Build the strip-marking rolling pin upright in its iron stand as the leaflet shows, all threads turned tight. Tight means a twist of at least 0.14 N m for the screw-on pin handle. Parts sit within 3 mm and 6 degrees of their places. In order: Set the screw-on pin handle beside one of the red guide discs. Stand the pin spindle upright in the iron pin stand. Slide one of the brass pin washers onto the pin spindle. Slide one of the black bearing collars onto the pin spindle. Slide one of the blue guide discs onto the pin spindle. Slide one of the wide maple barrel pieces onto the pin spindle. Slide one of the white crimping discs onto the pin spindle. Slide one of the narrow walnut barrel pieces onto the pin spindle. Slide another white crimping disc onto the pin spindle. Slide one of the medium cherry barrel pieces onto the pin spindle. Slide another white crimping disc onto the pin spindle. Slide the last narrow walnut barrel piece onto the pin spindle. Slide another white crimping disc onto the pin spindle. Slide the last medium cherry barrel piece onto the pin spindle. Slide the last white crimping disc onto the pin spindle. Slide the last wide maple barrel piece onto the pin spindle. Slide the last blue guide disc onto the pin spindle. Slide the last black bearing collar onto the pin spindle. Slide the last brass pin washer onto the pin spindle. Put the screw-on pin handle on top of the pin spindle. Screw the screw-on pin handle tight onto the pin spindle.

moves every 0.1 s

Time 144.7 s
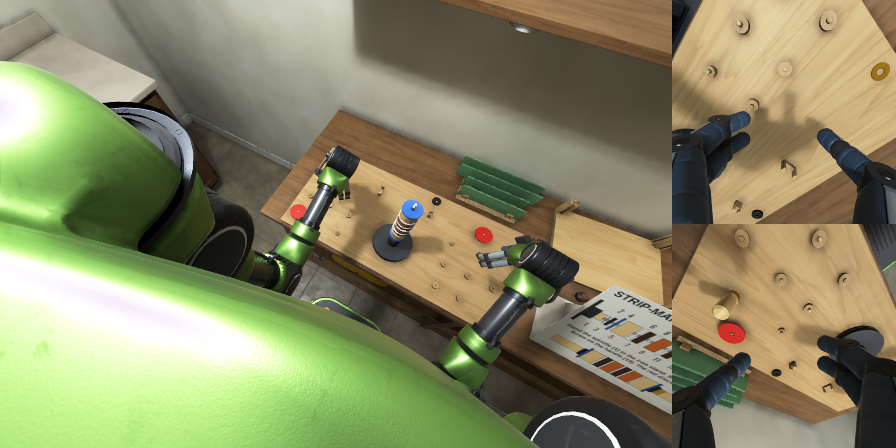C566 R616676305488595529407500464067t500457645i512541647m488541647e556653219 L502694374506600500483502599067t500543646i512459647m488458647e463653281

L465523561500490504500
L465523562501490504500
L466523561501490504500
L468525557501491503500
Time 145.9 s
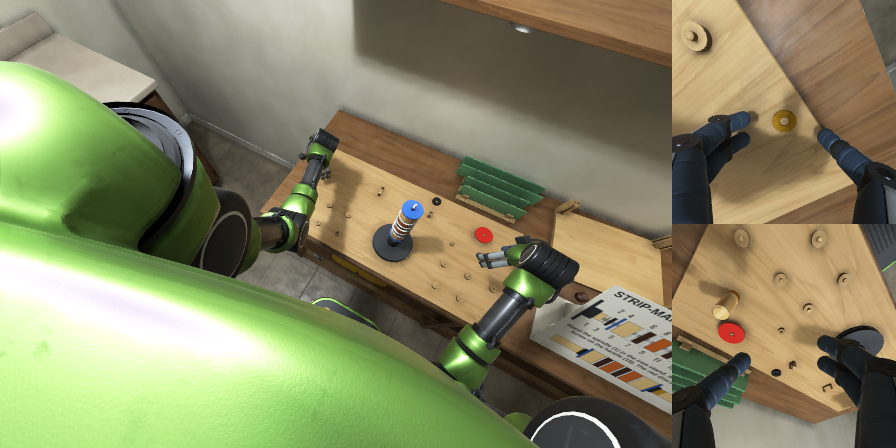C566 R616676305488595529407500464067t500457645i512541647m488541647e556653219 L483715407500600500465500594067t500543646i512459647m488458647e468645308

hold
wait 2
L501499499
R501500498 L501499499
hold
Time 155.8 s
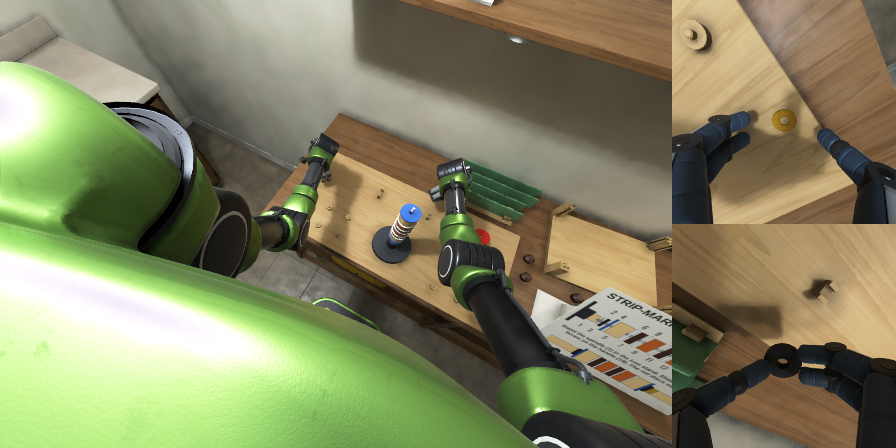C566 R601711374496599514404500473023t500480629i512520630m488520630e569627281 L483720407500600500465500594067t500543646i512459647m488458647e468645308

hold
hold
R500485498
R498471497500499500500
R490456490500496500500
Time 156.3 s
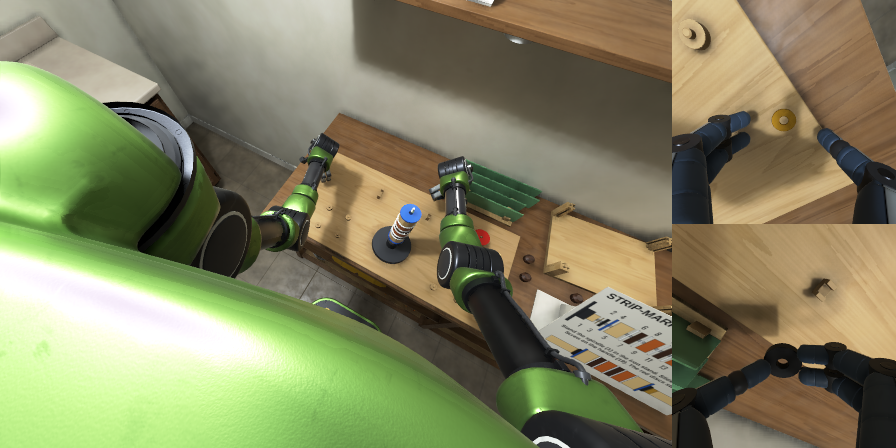C566 R601708374496599514404500473023t500480629i512520630m488520630e568628279 L483720407500600500465500594067t500543646i512459647m488458647e468645308

R481447481499493499500t500506497i500497500m500497500
R472443472499491499500
R467442468498489499500
R464443466498489500500
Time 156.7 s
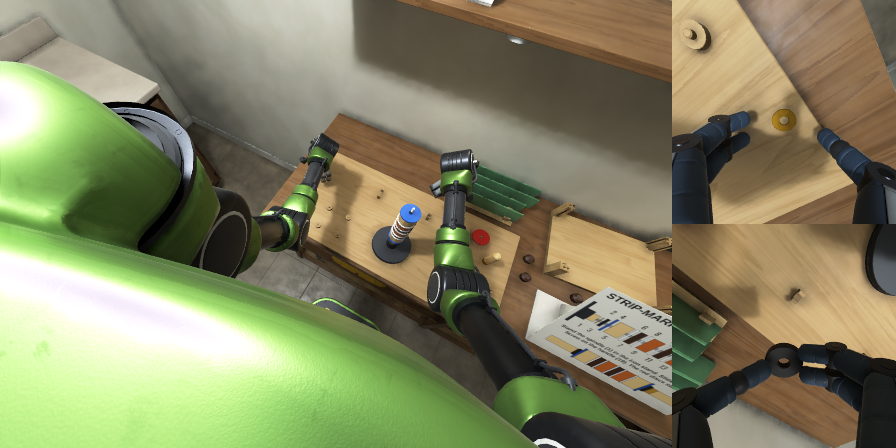C566 R594690367496599513407501464023t500481628i512521631m488521631e564638268 L483720407500600500465500594067t500543646i512459647m488458647e468645309

R464444466498488500500i500495498m500495498
R464444466498488500500
R464444466498488500500
R464443466498488500500
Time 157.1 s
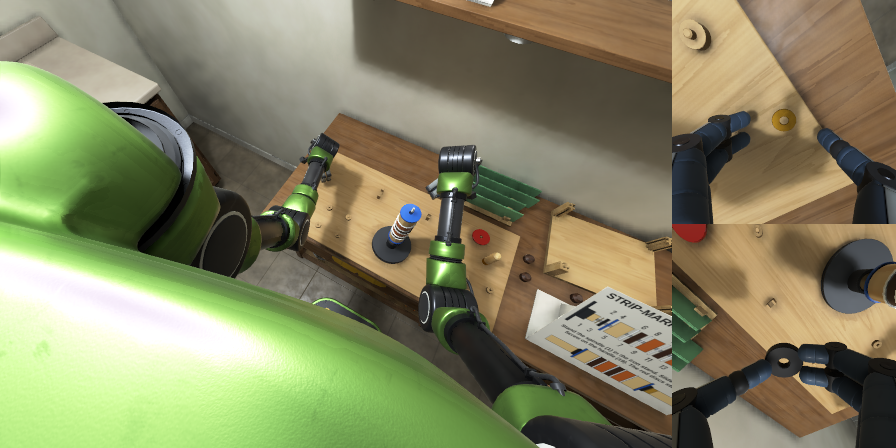C566 R583672356495599511412501452023t500481628i512521631m488521631e560643260 L483720407500600500465500594067t500543646i512459647m488458647e468645309

R463444466498488500500
R463444466498488500500
R462446465498488499500
R460450462498489499500
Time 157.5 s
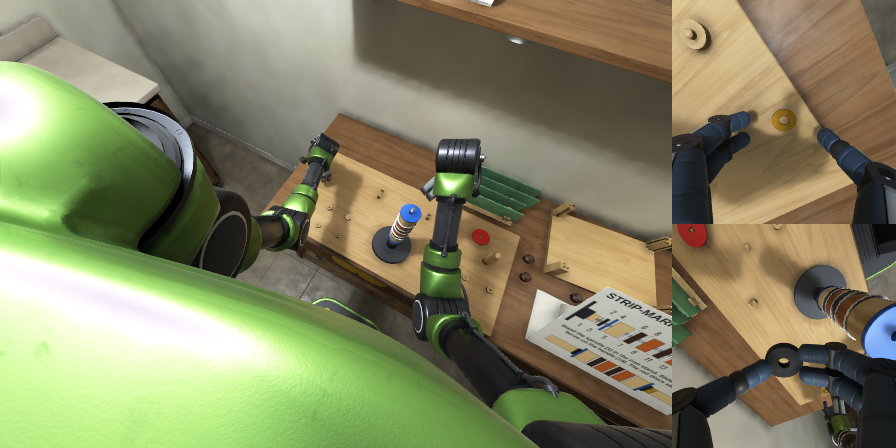C566 R572656347495599509418501443023t500481628i512521631m488521631e556645257 L483720407500600500465500594067t500543646i512459647m488458647e468645309

R457457460498491500500
R456472459498494500500
R458488461
R469505470
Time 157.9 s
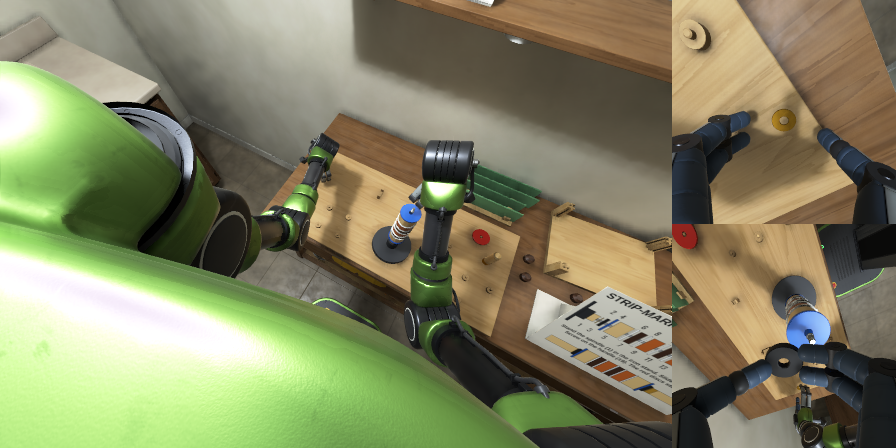C566 R559644334495600507424501435023t500481628i512521631m488521631e552646253 L483720407500600500465500594067t500543646i512459647m488458647e468645309

R482515482
R493515491
hold
hold
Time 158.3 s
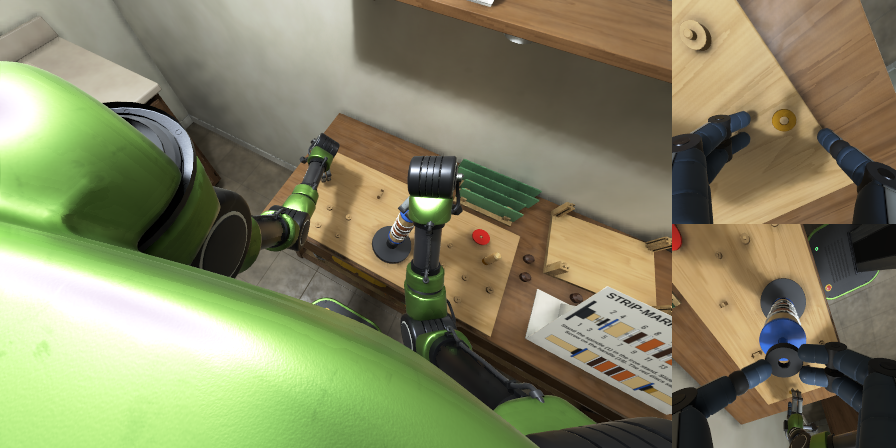C566 R553648328495600506424500434023t500481628i512521631m488521631e551648248 L483720407500600500465500594067t500543646i512459647m488458647e468645309

Rt500504498i500495497
hold
hold
Lt500502500i500498500m500498500
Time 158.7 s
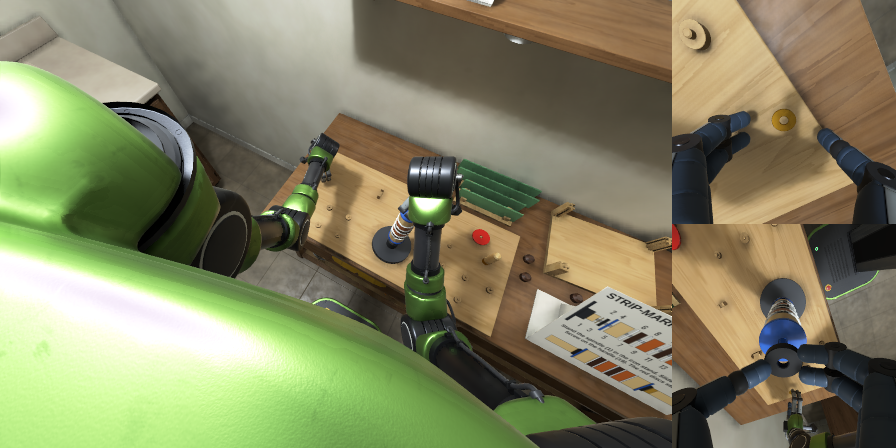C566 R553648328495600506424500434023t500480628i512520631m488520631e551648248 L483720407500600500465500594067t500543646i512459647m488458647e468645309

Lt500510502i500490502m500490502
Lt500519502i500479502m500483502
Lt500525501i500477501m500474500
Lt500522498i500478498m500481499
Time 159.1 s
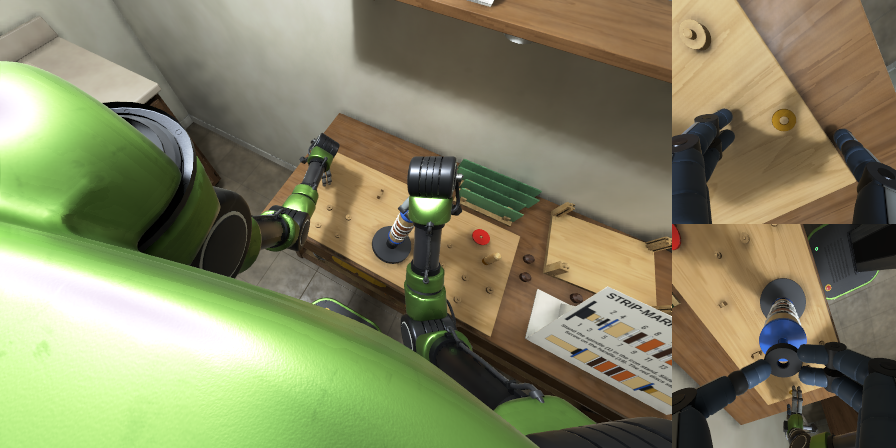C566 R553648328495600506424500435023t500480628i512520631m488520631e551648248 L483720407500600500465500594111t500565648i512437649m488437649e468645309

Lt500514498i500486498m500485498
Li500492498
hold
hold
R500501499501500501500 Lt500492500i500508500m500508500
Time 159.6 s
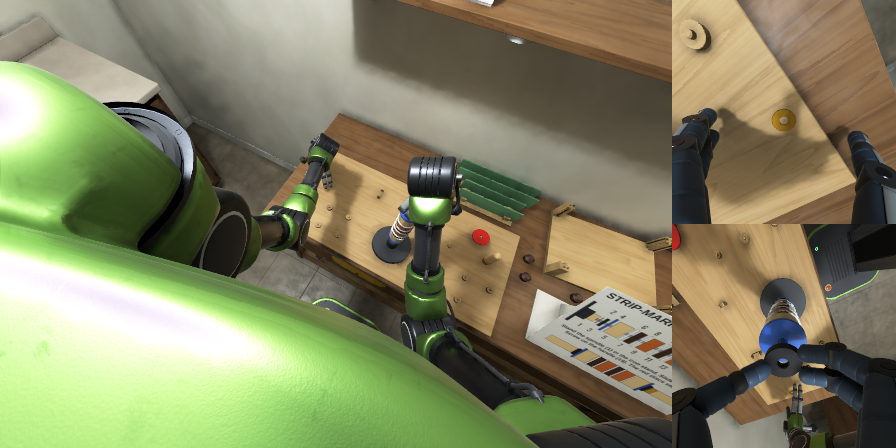C566 R553648328495600506424500434023t500480628i512520631m488520631e551648248 L483720407500600500465500594126t500575646i512426647m488427647e468645309

R501503499503500501500 L500501498t500488500i500512500m500512500
R501505499504500502500 L500502498i500511499
R501506499 L500503498t500490499i500510499m500510499
R500506499 L501503498t500490500i500511500m500510500
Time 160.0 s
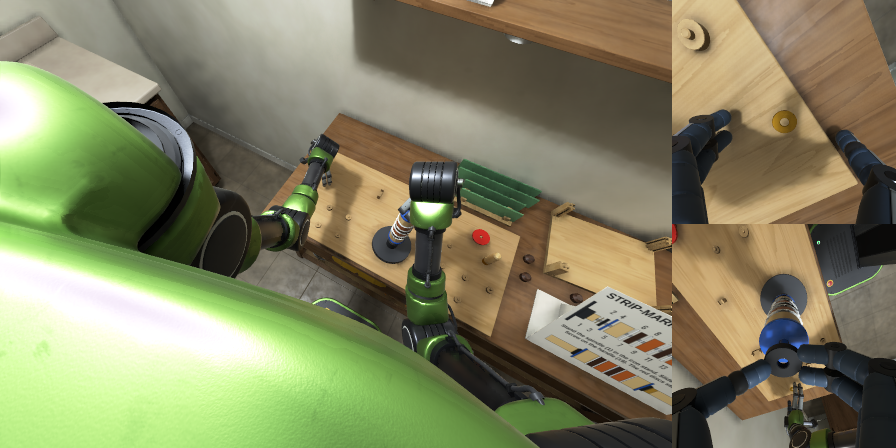C566 R553650329493599509424501435023t500480628i512520631m488520631e551649246 L483721407500600500465500594102t500560646i512441646m488441647e468645309

R500506499 L501503499t500489500i500512500m500511500
R500506499 L500503499t500489500i500513500m500511500
R500506499 L500503499t500489499i500512496m500511498
R500506499 L500503498t500489494i500512490m500511493
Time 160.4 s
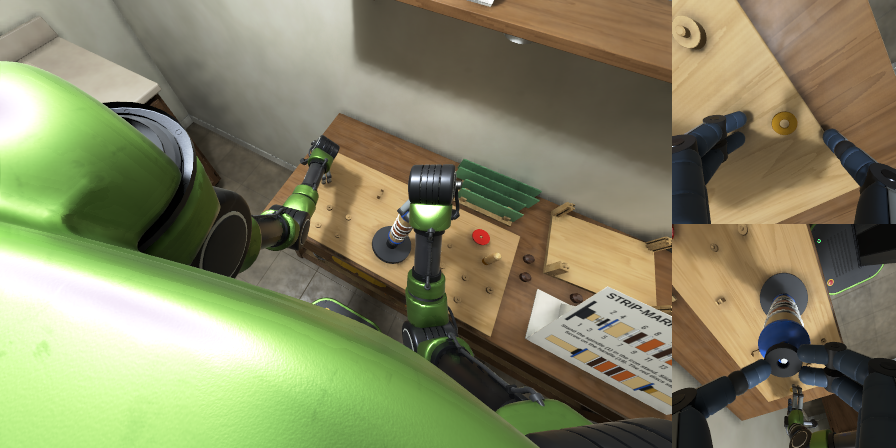C566 R553652329493599510424501435023t500480628i512520631m488520631e552649244 L483722407500600500465500594074t500547645i512457644m488455646e468644309

R500506498 L500503498t500488489i500514485m500512488
R501506498 L500503498t500487485i500511488m500512486
R501506498 L500503498t500489489i500510493m500511490
R501506498 L500503498t500491494i500503498m500505495
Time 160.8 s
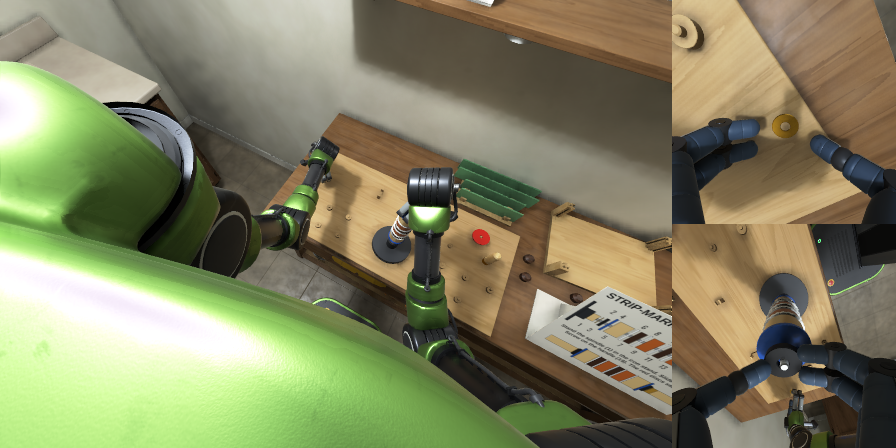C566 R553654329493599510424501434023t500480628i512520631m488520631e552650243 L483724407500600500465500594043t500531631i512472631m488470631e468644310

R500506499 L500503498t500497498i500503499m500503498
R500505499 L500503498i500501500
Lt500497498i500503499m500503499
Lt500498500i500501500m500503500
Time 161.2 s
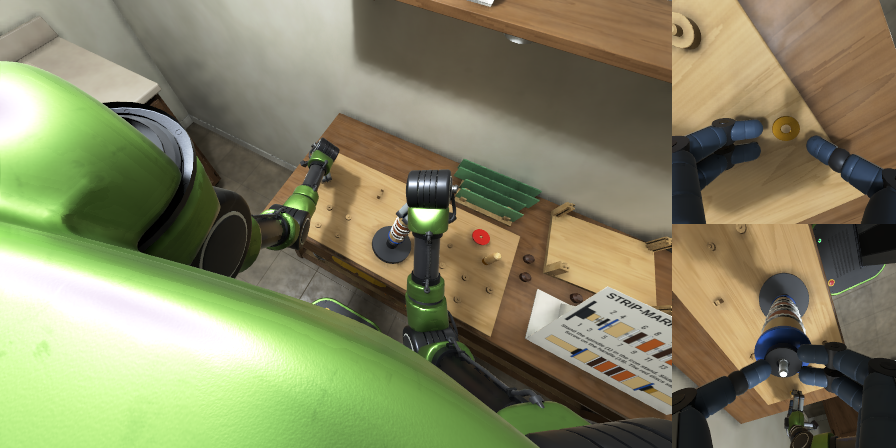C566 R553656329493599510424501434023t500480628i512520631m488520631e552650242 L483725407500600500465500594038t500528629i512474630m488473630e468644310

Lt500498500i500501500m500501500
Lt500501500
Lt500500501m500500501
hold
Lt500499500m500501500
L500502499
L500509499
L500513500500499500500
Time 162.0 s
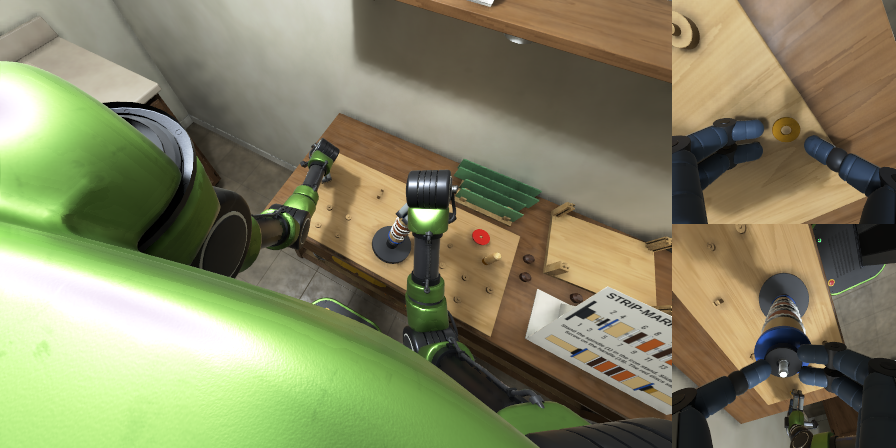C566 R553656329493599510424501434023t500480628i512520631m488520631e552650242 L483726407500600500465500594036t500527629i512474630m488474630e469644310

L500514500
L500510499t500495500i500505500m500505500
hold
Li500505500m500505500
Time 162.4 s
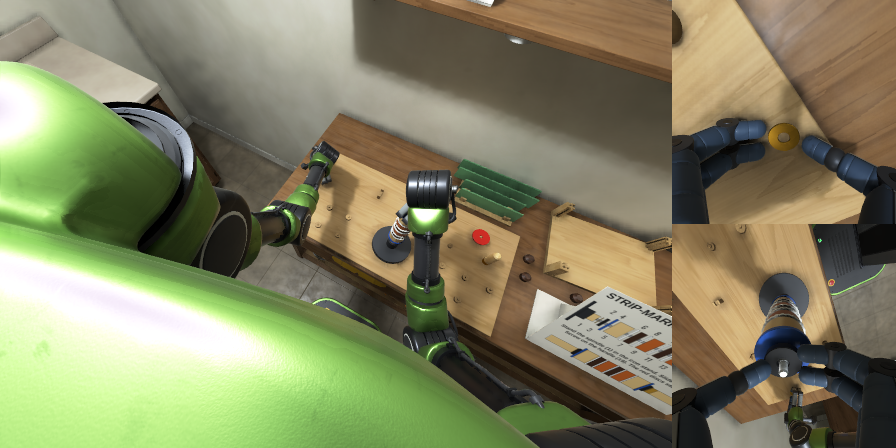C566 R553656329493599510424501434023t500480628i512520631m488520631e552650242 L483729407500600500464500593029t500524629i512477630m488477630e469643312

Lt500496501i500505500m500505500
Lt500496501i500505500m500505500
Lt500496501i500505500m500505500
Lt500496500i500505500m500505500
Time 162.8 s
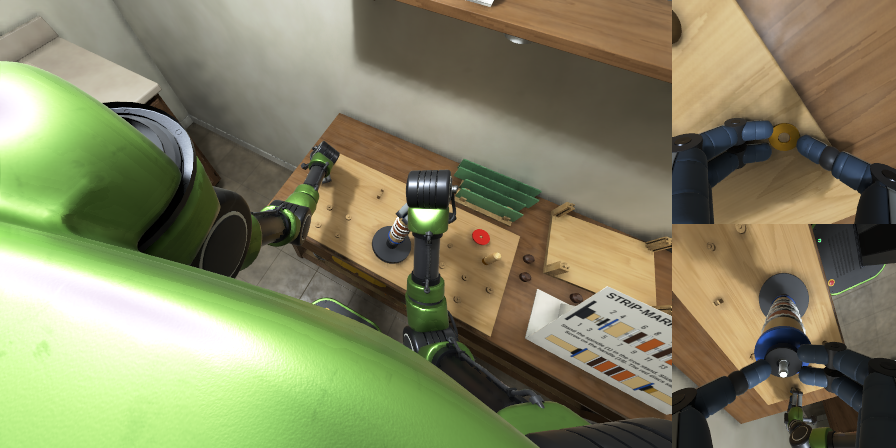C566 R553656329493599510424501434023t500480628i512520631m488520631e552650242 L483729408500600500464500593021t500520629i512482630m488482630e469643312

Lt500496500i500505500m500505500
Lt500496501i500499500m500499500
Lt500499500i500501499m500501499
Lt500497498i500503498m500503498
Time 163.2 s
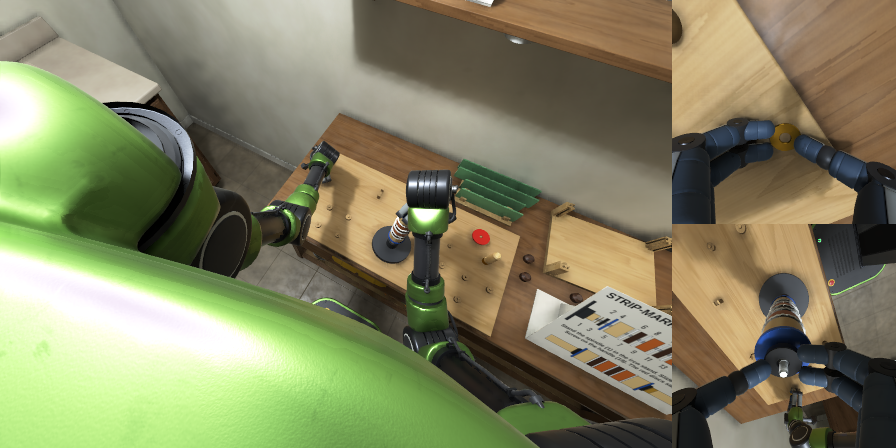C566 R553656329493599510424501435023t500480628i512520631m488520631e552650242 L483729408500600500464500593017t500517629i512483631m488483631e469643312

Lt500496497i500505497m500505497
Li500505498
L500502497500500500500m500505498
hold
hold
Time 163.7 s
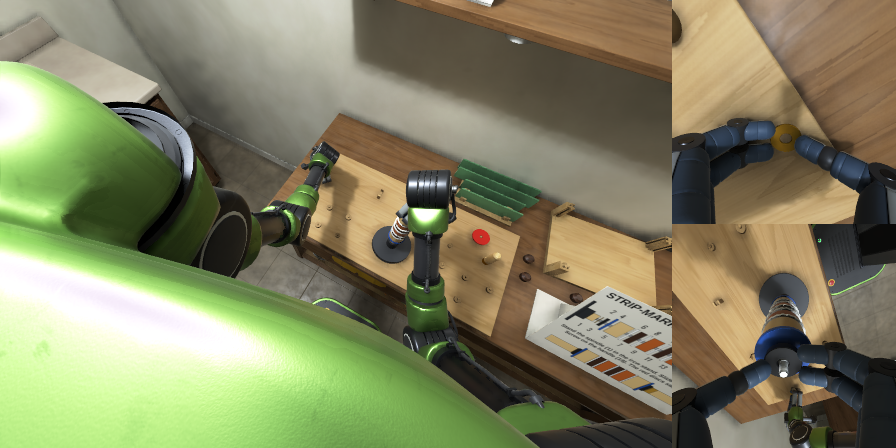C566 R553656329493599510424501434023t500480628i512520631m488520631e552650242 L483729407500600501464499593017t500518628i512484630m488484630e469643312

hold
R500502499 L500489497
R500504499t500503499i500497499m500497498 L502475495
R500504498t500501500i500499500m500499500 L510459487500503500500
R500503498t500499500i500501500m500501500 L520450476500507500500
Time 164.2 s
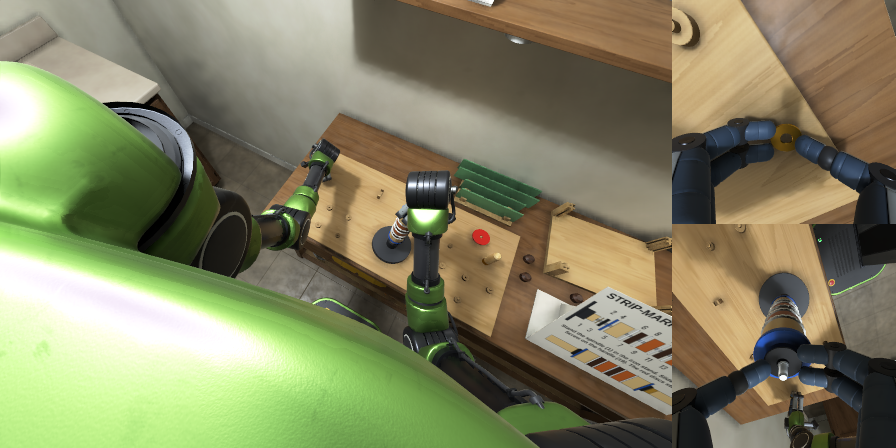C566 R553656329493599510424501435023t500480628i512520631m488520631e552650241 L483725406500600500464500593017t500518629i512484630m488484630e468645308

Rt500498500i500503500m500503500 L528448465500510500500
R502501496t500496500i500504500m500504500 L533448460500511500500
R509500488t500495500i500505500m500505500 L535450458499511500500
R519499478t500491501i500507500m500507500 L536450457499511500500
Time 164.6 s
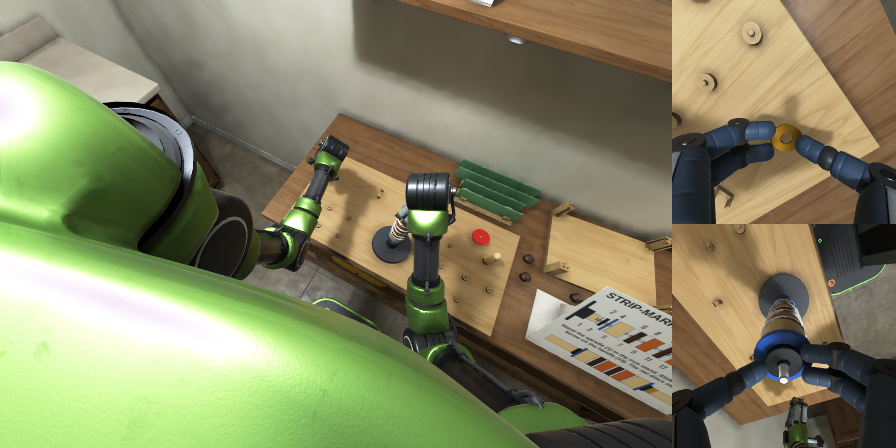C566 R553657328493599510424501434030t500476628i512524631m488524631e552651240 L494707395500600501475499597017t500518629i512484630m488484630e468649296

R532499465t500493501 L537450457499512500500
R544501457501500500500t500496501 L537450457499512500500
R555506458502502501500 L536451456499512500500
R562513467503503502500 L536451456499512500500
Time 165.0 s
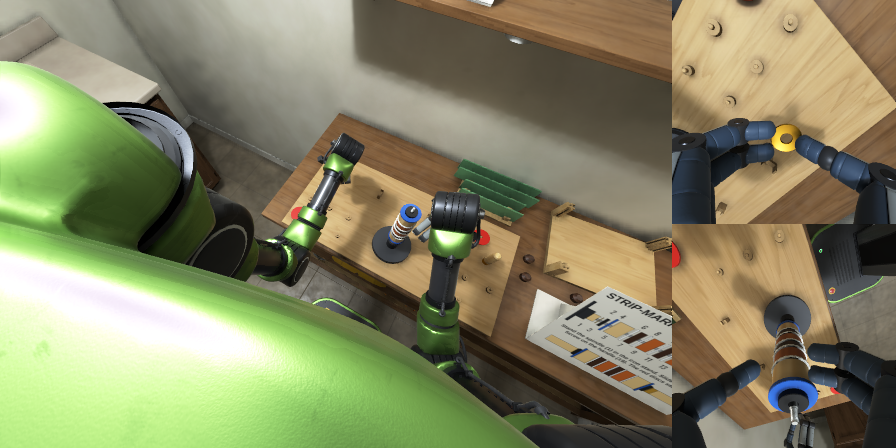C566 R566658317492599511424501435042t500470629i512529631m488529631e555653229 L506691382500600500488500599017t500518629i512484630m488484630e468651289

R566520480504505502500 L536451457499512500500
R568526490504506502500 L536451458499511500500
R569529496505507503500 L536451458499511500500
R569530498505507503500 L536451458499511500500
